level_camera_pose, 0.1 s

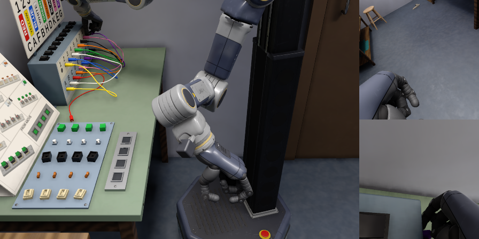R -449 619 1567, -21 98 -4, 45 13 88, 1, tips 5 36 103, 19 58 108, 7 45 62, -10 43 56, -22 42 51. L 71 576 493, -8 97 -22, -100 -7 6, 10, tips 18 -29 106, 18 -65 107, 6 -43 74, -10 -40 66, -22 -39 59. Base. Camera 1531, -2 58 81, 100 4 0
R388655642479598496545513588001t500500500i500500500m500500500r500500500l500500500 L518644373492597478400493506010t500500500i500500500m500500500r500500500l500500500 B500500500

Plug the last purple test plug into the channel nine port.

R390653640478597494534514593011t508492502i499508499m500499506r500499503l501499502 Ll500500499
